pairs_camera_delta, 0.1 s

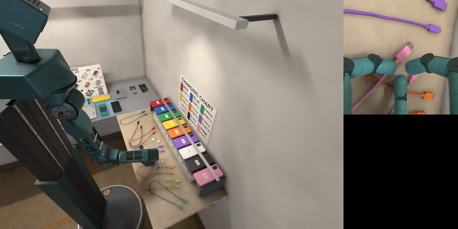R -111 308 1138, 26 32 91, 96 -18 -21, 15, tips 0 -16 137, 14 8 136, -14 8 137. Base. Camera 1016, 3 -74 -67

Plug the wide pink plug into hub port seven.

position x=+2 y=+1 z=+10 rotation rx=-2.2 ry=-0.5 rz=+1.2 grip=+1 thumb thumb_x=+0 thumb_y=+0 thumb_z=+0 index index_x=+0 index_y=+0 index_z=+0 middle middle_x=+0 middle_y=+0 middle_z=+0 | base forward=+0 left=+0 turn_left=+0.0
